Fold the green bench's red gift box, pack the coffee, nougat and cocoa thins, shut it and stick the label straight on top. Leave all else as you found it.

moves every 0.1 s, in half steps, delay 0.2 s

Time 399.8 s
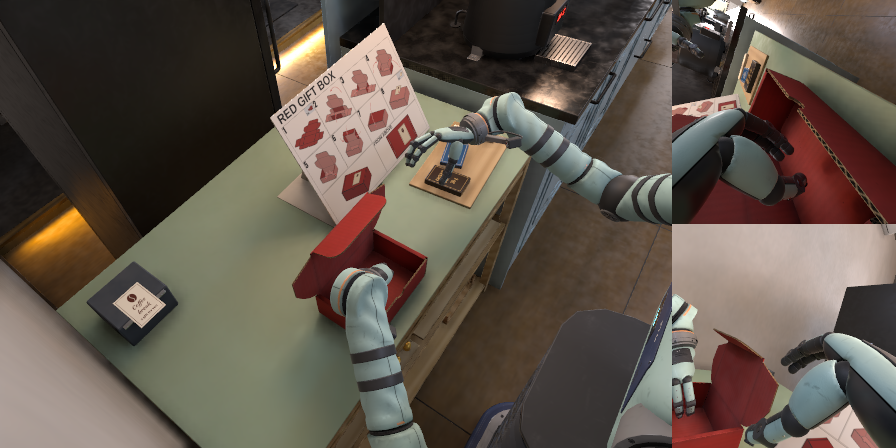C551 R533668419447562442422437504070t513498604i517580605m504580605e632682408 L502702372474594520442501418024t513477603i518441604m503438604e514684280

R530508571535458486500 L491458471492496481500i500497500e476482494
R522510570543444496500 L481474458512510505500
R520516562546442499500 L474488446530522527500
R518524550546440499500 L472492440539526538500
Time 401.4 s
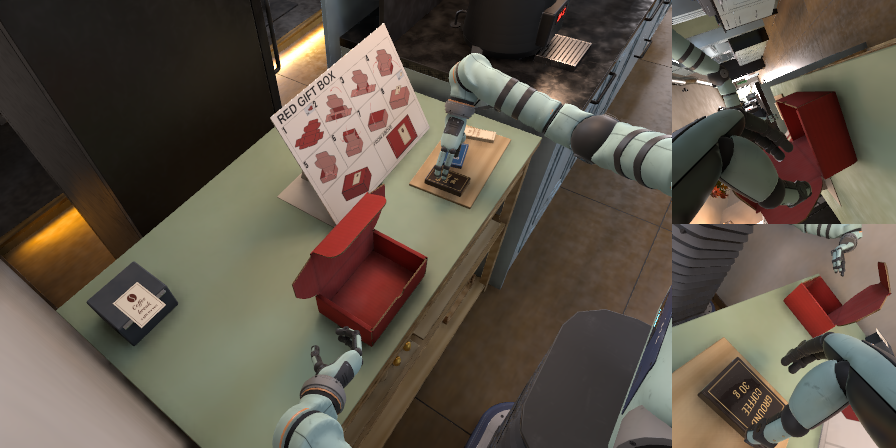C551 R552697451500600500448500414070t513498604i517580605m504580605e614659424 L483686337459548578411499454034t512484604i518437605m503437606e527694251

hold
R502496496
R502496496 L503498497
R502496496
hold
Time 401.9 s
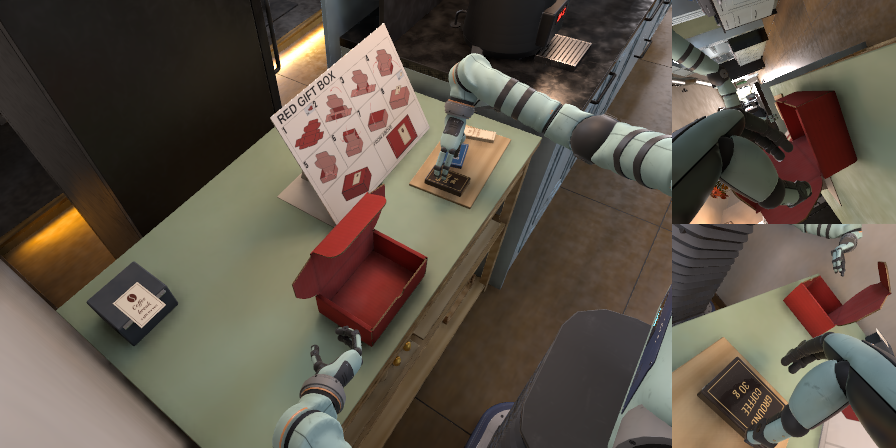C551 R551697451500600499448500414070t513498604i517580605m504580605e614659424 L483686338459548578411499454034t512484604i518437605m503437606e527694251

hold
R503518497500504500500
R503538497502506499500
R504534499502504499500
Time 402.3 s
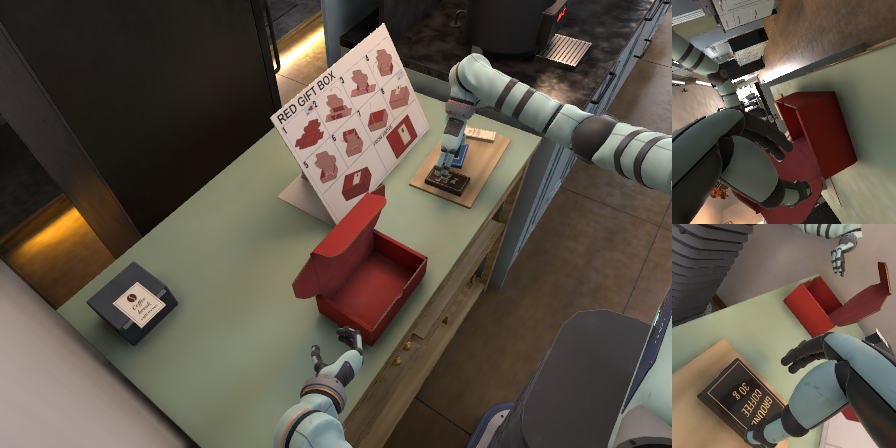C551 R552697451500600500448500415070t513498604i517580605m504580605e614659424 L483686338459548578411499454034t512484604i518437605m503437606e528694251

R503522497500502500500
R502518496 L502496499
R500516497
R502516499
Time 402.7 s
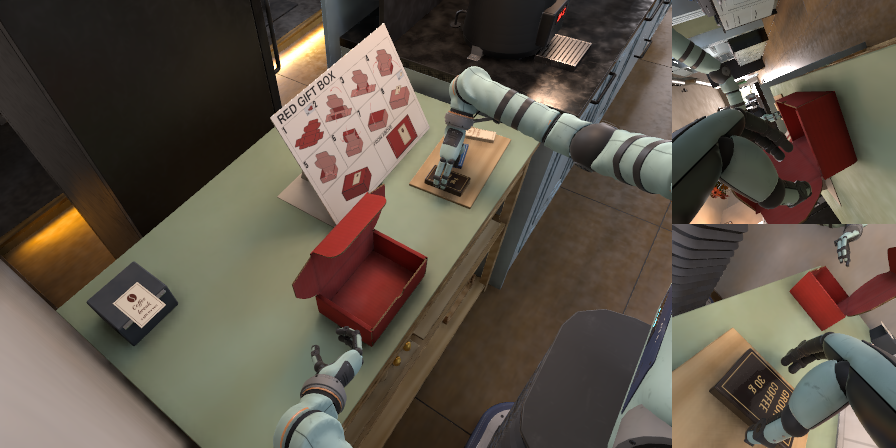C551 R552705451501600499445500416070t513498604i517580605m504580605e614662422 L483686338459548578411499454034t512484604i518437605m503437606e528694251

R502516499
hold
R502500499
hold
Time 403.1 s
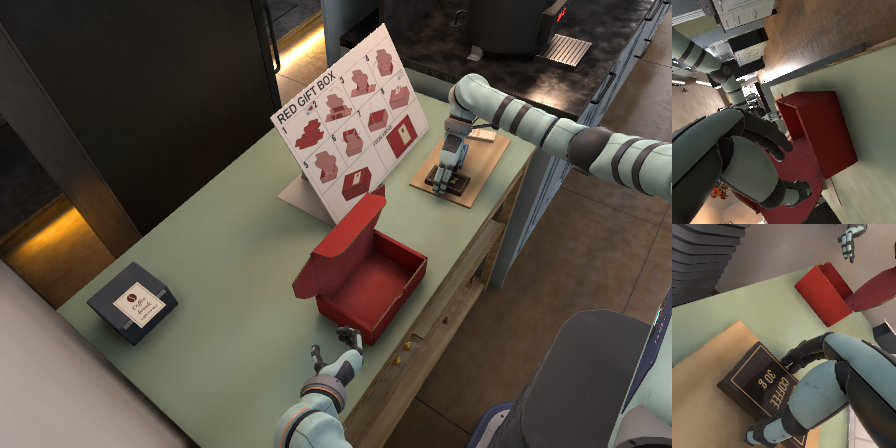C551 R552709451500600499445500416070t513498604i517580605m504580605e613663421 L483686338459548578411499454034t512484604i518437605m503437605e528694251

R502496496
hold
hold
Rt500504500i500496500m500497500
Rt500506500i500494500m500495500
